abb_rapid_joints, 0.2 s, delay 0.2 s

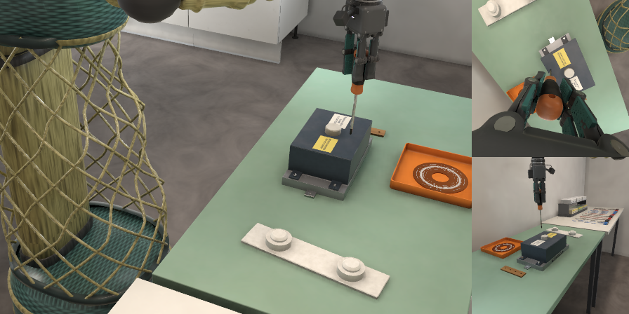R joints 90 29 88 88 -94 -90 14, 833 -68 1106, 4 -5 -100, -69 72 -7, 30. Torso joints 804. Camera 1088 -1362 1701, -32 78 -54, 92 40 3
MoveAbsJ [89.9,29.4,88.5,87.8,-93.6,-89.7,14.3], vmax, fine, tool0;
g_MoveTo 30.5;
Set_torso [803.9];

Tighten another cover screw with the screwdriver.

MoveAbsJ [88.7,25.0,90.1,85.4,-91.9,-87.1,-33.6], vmax, fine, tool0;
g_MoveTo 21.1;
Set_torso [809.6];
